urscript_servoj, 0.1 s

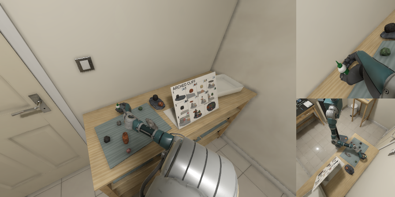R joints 3 33 -4 83 -33 -34 149, 608 -455 53, 92 9 -38, 10 -99 1, 25, tips 15 27 124, 23 66 126, 6 66 125, -10 43 56, -22 42 51. Torso joints 763. Base. Head -57 41. Camera 98 -76 672, 41 -63 -66, -84 -54 0
servoj([0.0511, 0.5800, -0.0644, 1.4473, -0.5785, -0.5989, 2.5949])
rq_move(190)
set_thumb([0.015, 0.027, 0.124])
set_index([0.023, 0.066, 0.126])
set_middle([0.006, 0.066, 0.125])
set_ring([-0.010, 0.043, 0.056])
set_little([-0.022, 0.042, 0.051])
set_torso([0.763])
set_base([0.000, 0.000, 0.0000])
set_head([-0.9999, 0.7201])

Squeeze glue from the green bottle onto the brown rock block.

servoj([0.0543, 0.5782, -0.0706, 1.4383, -0.5735, -0.6014, 2.5864])
rq_move(228)
set_thumb([0.016, 0.045, 0.119])
set_index([0.023, 0.057, 0.123])
set_middle([0.006, 0.057, 0.122])
set_ring([-0.011, 0.043, 0.055])
set_little([-0.021, 0.042, 0.051])
set_base([0.000, 0.000, -0.0002])
set_head([-0.9978, 0.7199])
